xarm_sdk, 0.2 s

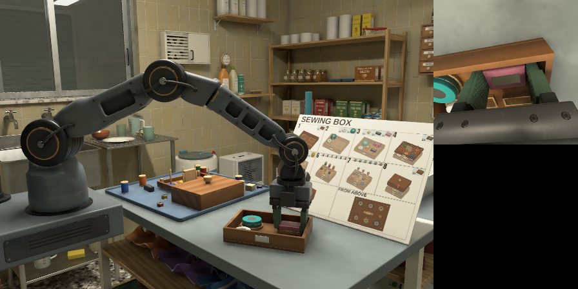R 485 -390 26, 0 0 -100, 46 -89 0, 53. Base. Camera -229 -947 381, 64 75 -17, 76 -65 -2
arm.set_servo_cartesian([485.4, -390.3, 26.0, -179.9, 0.2, 27.6])
arm.set_gripper_position(482)
base.move(0.0, 0.0, 0.0)

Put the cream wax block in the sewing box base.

arm.set_servo_cartesian([485.9, -389.4, 43.9, -179.9, 0.1, 27.6])
arm.set_gripper_position(581)
base.move(0.1, 0.0, 0.0)
